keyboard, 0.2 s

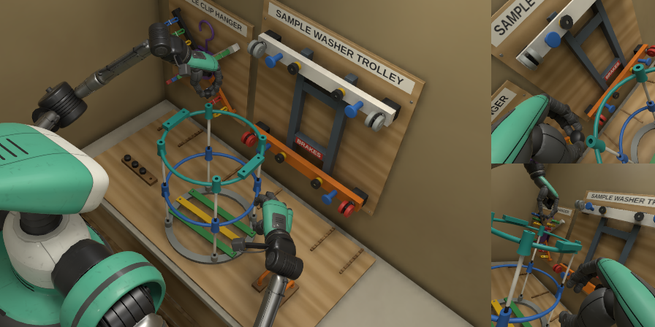R 90 1068 786, -27 78 56, 19 -53 83, 36, tips 15 22 124, 24 72 125, 7 72 125, -10 40 66, -21 39 59. L -50 943 1098, 6 100 3, -89 7 -45, 13, tips 15 -32 124, 24 -59 125, 5 -60 125, -10 -43 56, -22 -42 51. Base. Camera 2204, 4 75 67, 100 -6 0

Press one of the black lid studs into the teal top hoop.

R> x1 L> d5 f4 s3 x13
